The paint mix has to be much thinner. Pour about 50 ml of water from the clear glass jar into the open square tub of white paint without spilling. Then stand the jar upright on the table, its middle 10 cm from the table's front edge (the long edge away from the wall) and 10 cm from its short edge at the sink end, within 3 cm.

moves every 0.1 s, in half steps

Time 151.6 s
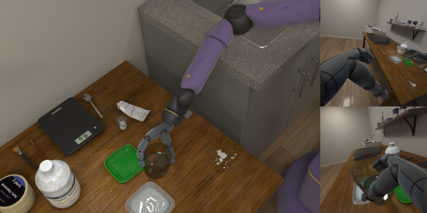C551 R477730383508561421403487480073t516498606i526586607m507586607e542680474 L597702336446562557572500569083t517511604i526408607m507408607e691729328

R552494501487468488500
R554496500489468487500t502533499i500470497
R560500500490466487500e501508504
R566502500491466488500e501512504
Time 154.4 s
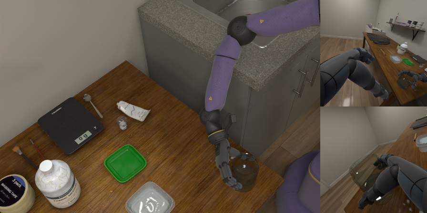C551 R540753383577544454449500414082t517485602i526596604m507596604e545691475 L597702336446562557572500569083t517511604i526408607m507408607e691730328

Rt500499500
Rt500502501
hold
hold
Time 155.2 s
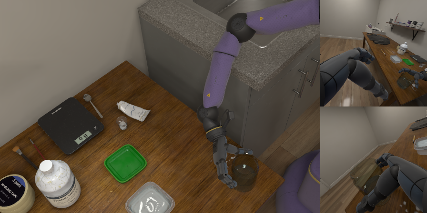C551 R537749385577544454449500414082t518477598i526605599m507605599e545689476 L597702336446562557572500569083t517511604i526408607m507408607e691729328

R469438521501500504500
R465422525502500506500
R465414525505500507500
R468416523505500507500
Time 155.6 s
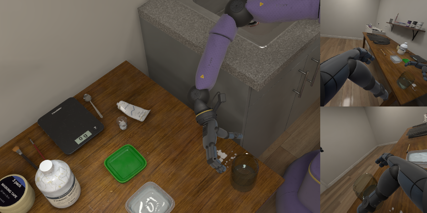C551 R529733390575548455448500414082t516476597i526605598m507605598e543679483 L597701336446562557572500569083t517511604i526408607m507408607e691729328

R475430518505500507500
R485450510
R491470505501500504500
hold
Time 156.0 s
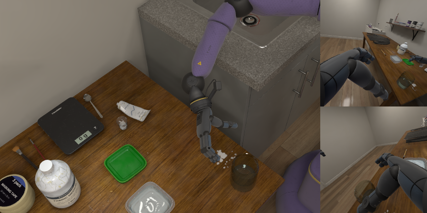C551 R525724392573552456448500414082t516476597i526605598m507605598e544673486 L597702336446562557572500569083t517511604i526408607m507408607e691729328

R503494501
hold
hold
hold
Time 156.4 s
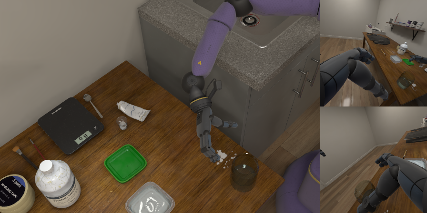C551 R526724392573552456448500414082t516476597i526605598m507605598e544672486 L597702336446562557572500569083t517511604i526408607m507408607e691729328

hold
R504494500
hold
hold
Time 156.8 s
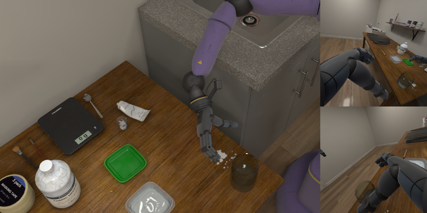C551 R526724392573552456448500414082t516476597i526605598m507605598e544672487 L597701336446562556572500569083t517511604i526408607m507408607e691729328

hold
R506514498t500505503i500495503m500495503
R509532495499500498500
R512554493i500495503m500495503
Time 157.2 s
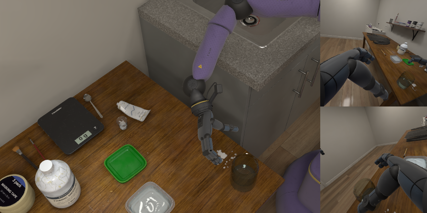C551 R527729391574551455448500414082t516479599i526601601m507601601e544674485 L597701336446562556572500569083t517511604i526408607m507408607e691729328

R515570490497500497500i500496503m500496503
R521576488495500493500
R526574484495500491500t501502501
R533564481495500493500
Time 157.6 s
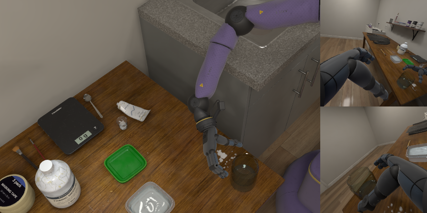C551 R531745388576546454449500414082t517482600i526598603m507598603e544685479 L597702336446562556572500569083t517511604i526408607m507408607e691729328

R539552478498500494500t500507503i500493502m500496501
R539532478t500501500i500499500m500499500
R536514477t500504502i500495502m500498501
R528502483t500498499i500503499m500503499
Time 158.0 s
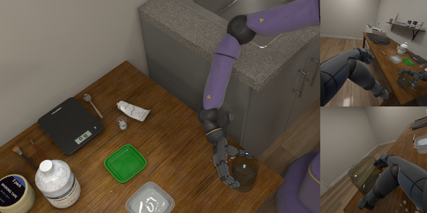C551 R539752384577544454449500414082t517485602i526595604m507595604e545691475 L597701336446562556572500569083t517511604i526408607m507408607e691729328

R518498491
R509498496
hold
Rt500499500
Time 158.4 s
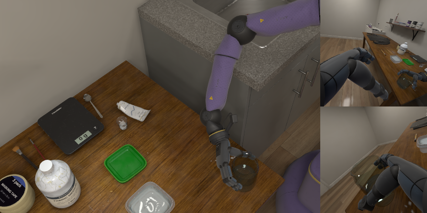C551 R540752383577544454449500414082t517484601i526598603m507598603e545691475 L597701336446562557572500569083t517511604i526408607m507408607e691729328

R503496501t500503503i500496503m500496503
Rt500504503
Rt500506503i500495503m500495503
Rt500505502i500494501m500494501
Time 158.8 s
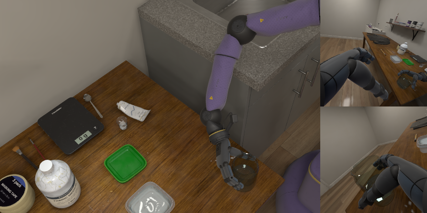C551 R540752383577544454449500414082t517487603i526594606m507594606e545691475 L597701336446562556572500569083t517511604i526408607m507408607e691729328

Rt500502501i500494501m500494501
hold
Ri500494500m500494500
Ri500495500m500495500
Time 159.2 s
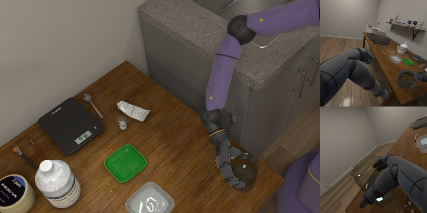C551 R540752383577544454449500414082t516488604i526588606m507588606e545691475 L597702336446562557572500569083t517511604i526408607m507408607e691729328

Ri500495500m500501500
Rt500507502m500498500
Rt501521505i500486501m500493501
Rt501534504i500476500m500487501
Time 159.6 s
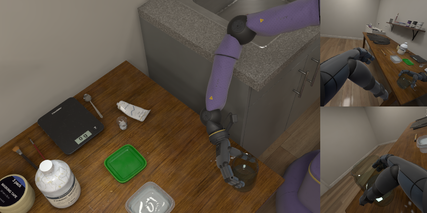C551 R540752383577544454449500414079t517492605i526587606m507587606e545691475 L597701336446562556572500569083t517511604i526408607m507408607e691729328

Rt501536503i500472499m500485501
Rt501536501i500469497m500481500
Rt500533501i500468497m500480500
hold
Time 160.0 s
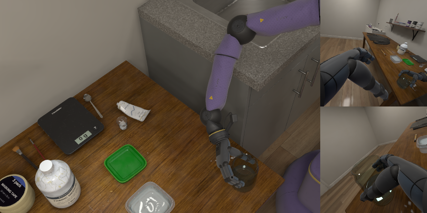C551 R540752383577544454449500414074t517497606i526587607m507587607e545691475 L597701336446562557572500569083t517511604i526408607m507408607e691729328

hold
R502484499
R500468500e493478503
R487446499498502501500e490466506
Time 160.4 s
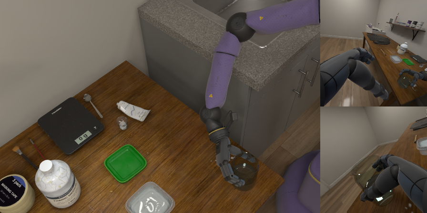C551 R540748383577544454448500414074t517497606i526587607m507587607e545689476 L597702336446562557572500569083t517511604i526408607m507408607e691730328

R470430501498506501500
R449428501500516500500
R430436502501526502500
R421452501500532504500
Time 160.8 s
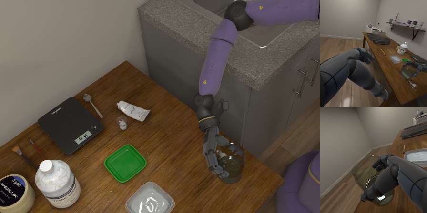C551 R527735382569545443437499423074t517497606i526587607m507587607e543681480 L597701336446562556572500569083t517511604i526408607m507408607e691730327

R418464500499532509500t499530501
R421474501503532514500
R425482499505532517500
R428488498505530519500
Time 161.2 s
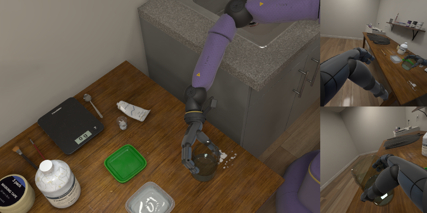C551 R508731382548552430420493440074t516497606i526586607m507586607e543679482 L597701336446562556572500569083t517511604i526408607m507408607e691730327

R431492499507528519500
R433494498510528520500
R433496498511526522500
R435496498512526521500
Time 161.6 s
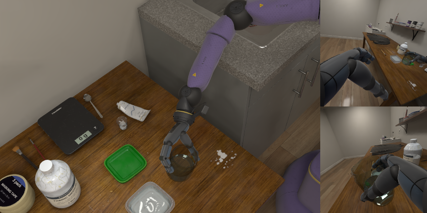C551 R492731381525563427412484456074t516497606i526586607m507586607e542679479 L597701336446562556572500569083t517511604i526408607m507408607e691730327

R437500497512526521500
R437502497514526520500
R439506498516524519500
R438504496517524521500
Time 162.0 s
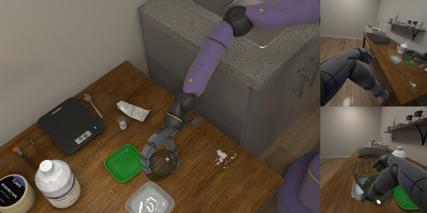C551 R477733381502573432408475471074t516497606i526586607m507586607e541679471 L597701336446562556572500569083t517511604i526408607m507408607e691730327

R440508495519524521500
R440510495520522518500
R443510497520520518500
R450508498519518516500
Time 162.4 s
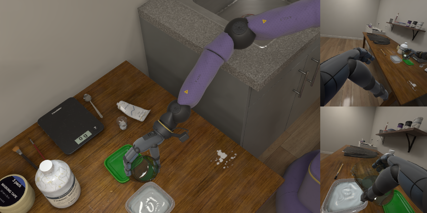C551 R462737380481581444408465481074t516497606i526586607m507586607e541680459 L597702336446562556572500569083t517511604i526408607m507408607e691730327

R459510499518516512500
R471506498513512510500
R484500498507506508500
R494498502504502505500
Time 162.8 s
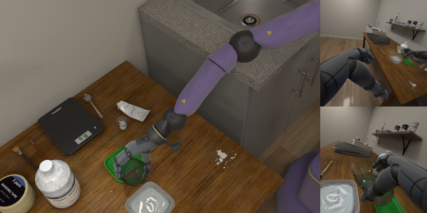C551 R456739379472583453409461485074t517497606i526586607m507586607e543682447 L597702336446562556572500569083t517511604i526408607m507408607e691730327

hold
hold
hold
hold
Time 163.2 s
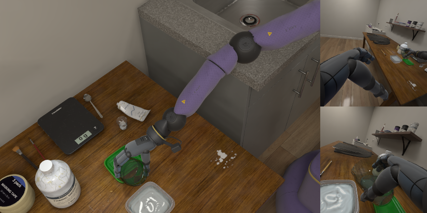C551 R456739379472583453409460485074t517497606i526586607m507586607e543682446 L597701336446562556572500569083t517511604i526408607m507408607e691730327

hold
R508494503
Rt499529501i500468496
hold
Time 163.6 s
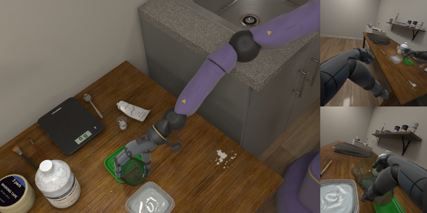C551 R456739380472583453409461485074t516496606i526586607m507586607e543682447 L597702336446562556572500569083t517511604i526408607m507408607e691730327

hold
R506496500506500504500
R509500496512500508500
R509502496520500514500
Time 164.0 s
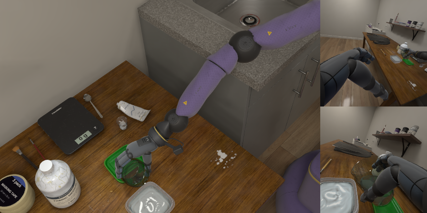C551 R456740379468585458411458482074t516496606i526585607m507585607e543682447 L597702336446562556572500569083t517511604i526408607m507408607e691730327

R506504500529502519500
R505504502532502522500
R508500499532500522500
R507494497532500522500
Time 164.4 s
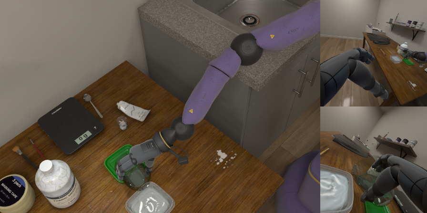C551 R456742379454586478418450472074t517496606i526585607m507585607e543681443 L597702336446562557572500569083t517511604i526408607m507408607e691730327

R507490497530500521500
R507490497522500517500
R506488500515500511500e505510492
Re504510494
